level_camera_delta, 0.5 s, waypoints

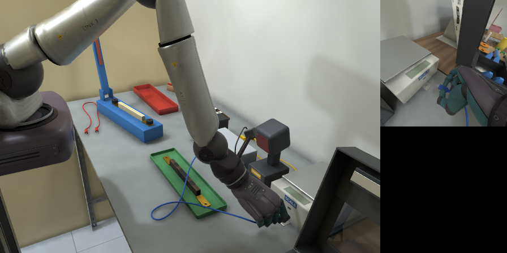R 192 538 575, 29 92 26, 68 -1 -73, 1, tips 19 35 106, 18 59 108, 6 44 63, -10 42 57, -22 41 51. Base. Camera 583, 0 46 89, 100 0 0

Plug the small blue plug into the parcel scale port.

R513506509498511497499t502523483i506477483m500500500r500500500l501499500 B500500500
